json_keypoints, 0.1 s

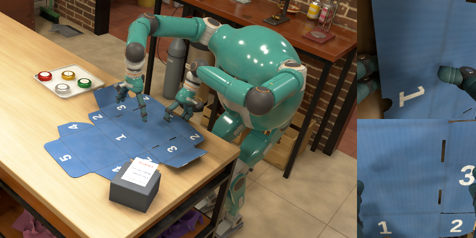R 609 -82 859, -6 0 -100, 4 -100 0, 126, tips 0 -75 146, 12 74 147, -12 74 147. L 485 25 817, 39 1 -92, 92 3 39, 46, tips 0 32 129, 12 -31 131, -12 -31 131. Base. Camera 1459 979 1716, -61 -58 -54, -75 64 15
{"right": {"points": [616.3, -81.2, 978.8, 606.5, -8.8, 858.8, 612.0, -154.8, 859.2], "thumb": [0.0, -74.8, 145.9], "index": [11.5, 74.3, 146.8], "middle": [-11.5, 74.0, 146.8]}, "left": {"points": [438.5, 23.6, 927.7, 515.2, 25.8, 829.8, 454.5, 23.5, 804.3], "thumb": [0.0, 31.8, 129.3], "index": [11.5, -30.9, 130.6], "middle": [-11.5, -31.3, 130.6]}, "base": [0.0, 0.0, 0.000]}

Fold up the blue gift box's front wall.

{"right": {"points": [618.9, -72.2, 955.7, 606.4, 0.2, 835.9, 611.9, -145.8, 836.2], "thumb": [0.0, -74.7, 145.9], "index": [11.5, 74.2, 146.9], "middle": [-11.5, 73.9, 146.9]}, "left": {"points": [440.5, 23.8, 928.0, 515.3, 25.8, 828.6, 454.0, 23.5, 804.3], "thumb": [0.0, 32.3, 129.9], "index": [11.5, -30.7, 130.4]}, "base": [0.0, -0.2, 0.000]}
